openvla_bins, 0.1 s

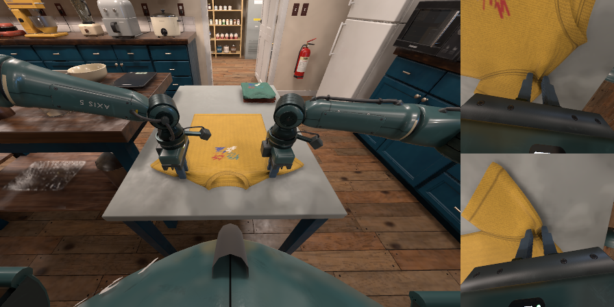R 132 54 486, 1 71 71, 2 71 -71, 19. L -147 57 483, 0 71 70, 1 70 -71, 19. Base. Head 0 44. Camera 1191, 0 -72 -69

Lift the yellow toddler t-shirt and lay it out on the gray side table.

128 128 128 128 128 128 39 128 128 128 128 128 128 39 128 128 128 128 128
